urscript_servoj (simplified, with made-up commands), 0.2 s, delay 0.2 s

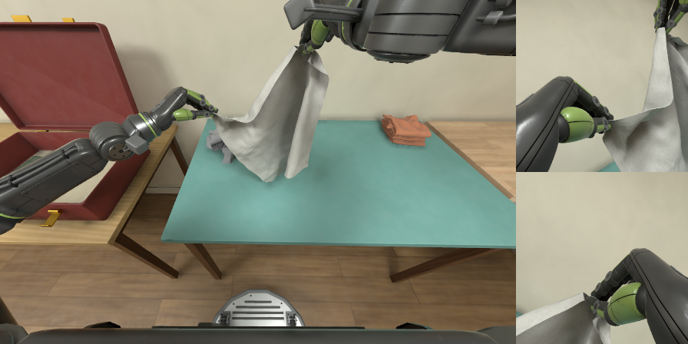R joints 138 42 -106 120 46 -63 92, 526 -95 1287, 71 15 -69, 70 5 72, 0, tips 14 35 125, 20 48 125, 5 50 127, -12 47 121, -28 49 109. L joints 61 65 -57 116 73 -5 25, 524 127 1134, 46 -73 -50, -54 22 -81, 0, tips 16 -46 125, 23 -55 127, 4 -46 125, -13 -47 121, -27 -49 109. Torso joints 400. Base. Head 0 48. Camera 101 1 1368, 67 0 -74, 0 -100 0
right: servoj([2.4093, 0.7365, -1.8518, 2.0866, 0.8019, -1.1070, 1.5971])
right: rq_move(255)
right: set_thumb([0.014, 0.035, 0.125])
right: set_index([0.020, 0.048, 0.125])
right: set_middle([0.005, 0.050, 0.127])
right: set_ring([-0.012, 0.047, 0.121])
right: set_little([-0.028, 0.049, 0.109])
left: servoj([1.0568, 1.1334, -0.9994, 2.0275, 1.2774, -0.0906, 0.4401])
left: rq_move(255)
left: set_thumb([0.016, -0.046, 0.125])
left: set_index([0.023, -0.055, 0.127])
left: set_middle([0.004, -0.046, 0.125])
left: set_ring([-0.013, -0.047, 0.121])
left: set_little([-0.027, -0.049, 0.109])
set_torso([0.400])
set_base([0.000, 0.000, 0.0000])
set_head([0.0024, 0.8356])

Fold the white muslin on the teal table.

right: servoj([2.3374, 0.9452, -1.8913, 2.1049, 0.7821, -0.7706, 1.4453])
right: set_thumb([0.017, 0.056, 0.117])
right: set_index([0.020, 0.037, 0.120])
right: set_middle([0.005, 0.041, 0.122])
left: servoj([1.1459, 1.0660, -0.8331, 2.0518, 1.1184, -0.5169, 0.5994])
left: set_thumb([0.017, -0.066, 0.117])
left: set_index([0.020, -0.041, 0.122])
left: set_middle([0.005, -0.042, 0.123])
set_head([0.0053, 0.8355])
